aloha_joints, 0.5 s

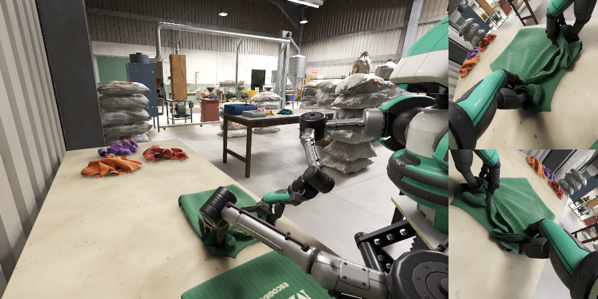R joints 93 7 -106 103 45 -97 121, 453 57 838, 9 -3 -100, 93 -37 9, 4, tips 18 53 121, 21 72 125, 4 71 125, -12 66 121, -28 69 109. L joints 59 46 -51 81 92 -63 -47, 579 191 840, 4 -7 -100, -42 91 -8, 2, tips 17 -52 121, 21 -71 125, 4 -68 125, -12 -67 121, -28 -68 109. Torso joints 226. Base. Camera 411 680 1268, 29 -91 -29, -95 -31 1
[1.037, 0.809, -0.895, 1.406, 1.608, -1.097, -0.825, 0.02, 0.017, -0.052, 0.121, 0.021, -0.071, 0.125, 0.004, -0.068, 0.125, -0.012, -0.067, 0.121, -0.028, -0.068, 0.109, 1.630, 0.129, -1.842, 1.790, 0.780, -1.691, 2.117, 0.04, 0.018, 0.053, 0.121, 0.021, 0.072, 0.125, 0.004, 0.071, 0.125, -0.012, 0.066, 0.121, -0.028, 0.069, 0.109, 0.226, 0.000, 0.000, 0.000]

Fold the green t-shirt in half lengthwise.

[1.048, 0.810, -0.897, 1.407, 1.601, -1.112, -0.812, 0.00, 0.020, -0.078, 0.104, 0.021, -0.055, 0.121, 0.004, -0.057, 0.122, -0.012, -0.067, 0.121, -0.028, -0.068, 0.109, 1.634, 0.138, -1.829, 1.798, 0.796, -1.693, 2.105, 0.00, 0.020, 0.079, 0.104, 0.021, 0.054, 0.120, 0.005, 0.061, 0.122, -0.012, 0.066, 0.121, -0.028, 0.070, 0.109, 0.225, 0.000, 0.000, 0.000]
